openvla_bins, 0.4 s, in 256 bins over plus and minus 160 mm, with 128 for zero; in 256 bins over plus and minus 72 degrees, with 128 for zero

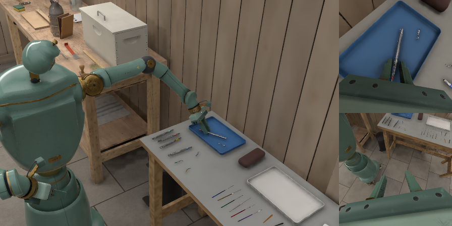R -380 266 1293, 39 30 87, 90 10 -43, 50. L 202 93 2106, 48 84 23, -49 48 -73, 22. Camera 1291, 2 -82 -57

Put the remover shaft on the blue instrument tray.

128 128 128 128 128 128 116 124 102 113 128 128 128 138
